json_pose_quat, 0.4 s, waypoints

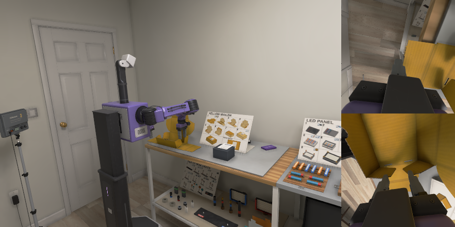R 509 -129 97, 0 0 -100, 100 1 0, 54. L 505 277 31, 14 0 -99, 2 -100 0, 0. Base. Camera -808 -1257 655, 71 67 -20, 68 -73 -6
{"right": {"position": [0.509, -0.129, 0.097], "rotation": [0.000, -0.702, -0.712, -0.001], "gripper": 0.054}, "left": {"position": [0.505, 0.277, 0.031], "rotation": [0.000, 0.997, 0.009, 0.072], "gripper": 0.000}, "base": [0.000, 0.000, 0.000]}

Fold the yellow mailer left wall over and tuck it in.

{"right": {"position": [0.509, -0.129, 0.081], "rotation": [0.004, -0.702, -0.712, 0.004], "gripper": 0.032}, "left": {"position": [0.506, 0.277, 0.030], "rotation": [0.000, 0.997, 0.009, 0.071]}}
